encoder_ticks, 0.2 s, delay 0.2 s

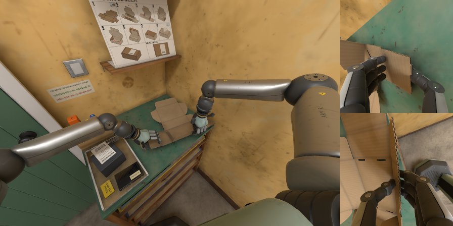R joints 106 52 -116 103 -71 3 -50, 538 -311 912, 8 1 -100, -98 -17 -8, 0, tips 0 -9 144, 23 6 146, 0 6 146, -23 6 146. L joints 75 29 -89 95 -51 -3 65, 552 -41 875, 10 -56 -82, -6 82 -57, 46, tips 0 33 145, 23 -31 146, 0 -31 146, -23 -31 147. Torso joints 732. Base. Head -16 41. Camera 137 -25 1466, 72 -21 -66, -28 -96 0
3249,2640,724,3222,1244,2081,1479,0,0,-9,144,23,6,146,0,6,146,-23,6,146,2904,2380,1032,3125,1469,2017,2786,46,0,33,145,23,-31,146,0,-31,146,-23,-31,147,732,0,0,2048,1866,2514

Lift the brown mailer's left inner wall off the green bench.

3219,2631,700,3207,1288,2060,1472,0,0,10,134,23,-4,141,0,-4,141,-23,-4,142,2912,2376,1038,3127,1460,2017,2796,47,0,33,145,23,-31,146,0,-31,146,-23,-31,147,733,0,0,2048,1866,2514
